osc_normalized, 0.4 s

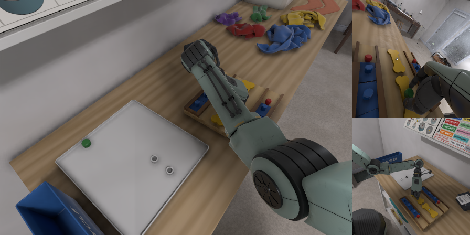R 576 -337 59, 0 0 -100, -63 -77 0, 18, tips 18 31 149, 21 82 151, 8 54 85, -13 50 74. Base. Camera 362 101 573, 47 -42 -78, -69 -72 -3

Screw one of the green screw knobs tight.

[0.000, 0.000, 0.000, 0.000, 0.000, 0.000, 0.94, -0.101, 0.072, 0.000, 0.100, -0.067, -0.001, 0.000, 0.000, 0.000, 0.000, 0.000, 0.000, 0.000, 0.000, 0.000]
